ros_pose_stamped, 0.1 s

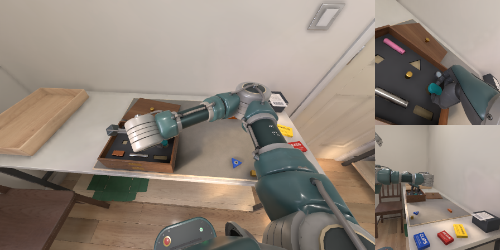R 429 8 85, 0 -1 -100, 93 -36 0, 12, tips 14 28 124, 15 66 125, 6 45 63, -10 43 56, -22 42 51. Base. Head -14 49. Camera 129 -21 515, 63 -16 -76, -25 -97 0
pose: {position: {x: 0.4294, y: 0.0082, z: 0.0850}, orientation: {x: 0.824, y: 0.566, z: -0.003, w: 0.002}}
gripper: {position: 0.0121}
thumb: {thumb_x: 0.0138, thumb_y: 0.0281, thumb_z: 0.1238}
index: {index_x: 0.0149, index_y: 0.0655, index_z: 0.1249}
middle: {middle_x: 0.0064, middle_y: 0.0449, middle_z: 0.0627}
ring: {ring_x: -0.0098, ring_y: 0.0428, ring_z: 0.0558}
little: {little_x: -0.0220, little_y: 0.0417, little_z: 0.0507}
base: {forward: 0.0000, left: 0.0000, turn_left: 0.000}
head: {pan: -0.251, tilt: 0.853}

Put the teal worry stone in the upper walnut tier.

pose: {position: {x: 0.4294, y: 0.0093, z: 0.0820}, orientation: {x: 0.830, y: 0.558, z: -0.004, w: 0.002}}
gripper: {position: 0.0000}
thumb: {thumb_x: 0.0150, thumb_y: 0.0440, thumb_z: 0.1190}
index: {index_x: 0.0173, index_y: 0.0501, index_z: 0.1199}
middle: {middle_x: 0.0064, middle_y: 0.0445, middle_z: 0.0634}
ring: {ring_x: -0.0099, ring_y: 0.0422, ring_z: 0.0561}
little: {little_x: -0.0215, little_y: 0.0414, little_z: 0.0510}
base: {forward: 0.0001, left: 0.0000, turn_left: 0.000}
head: {pan: -0.249, tilt: 0.853}
